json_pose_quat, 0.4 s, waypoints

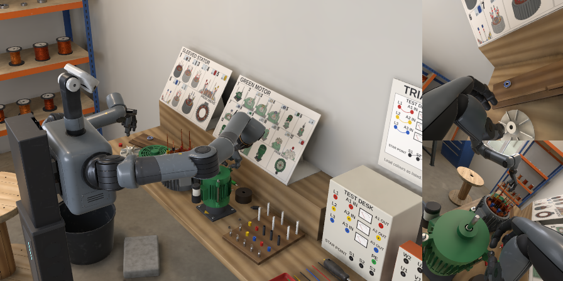R 619 -101 184, 0 -1 -100, -22 97 -1, 6, tips 17 30 108, 25 61 109, 6 44 69, -13 41 61. L 453 505 120, 0 0 -100, -70 -72 1, 36, tips 17 -20 123, 26 -73 125, 6 -73 125, -13 -40 67. Base. Camera -402 -1595 1292, 46 74 -48, 85 -53 0
{"right": {"position": [0.619, -0.101, 0.184], "rotation": [0.001, 0.113, -0.994, 0.006], "gripper": 0.006, "thumb": [0.017, 0.030, 0.108], "index": [0.025, 0.061, 0.109], "middle": [0.006, 0.044, 0.069], "ring": [-0.013, 0.041, 0.061]}, "left": {"position": [0.453, 0.505, 0.120], "rotation": [0.003, 0.926, -0.377, -0.001], "gripper": 0.036, "thumb": [0.017, -0.020, 0.123], "index": [0.026, -0.073, 0.125], "middle": [0.006, -0.073, 0.125], "ring": [-0.013, -0.040, 0.067]}, "base": [0.000, 0.000, 0.000]}

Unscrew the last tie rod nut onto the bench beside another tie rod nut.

{"right": {"position": [0.620, -0.103, 0.184], "rotation": [0.000, -0.259, -0.966, 0.003], "gripper": 0.004, "thumb": [0.017, 0.032, 0.108], "middle": [0.006, 0.044, 0.075], "ring": [-0.013, 0.040, 0.067]}, "left": {"position": [0.453, 0.506, 0.119], "rotation": [0.003, 0.926, -0.377, -0.002], "thumb": [0.017, -0.020, 0.124], "index": [0.026, -0.072, 0.125], "ring": [-0.013, -0.040, 0.066]}}
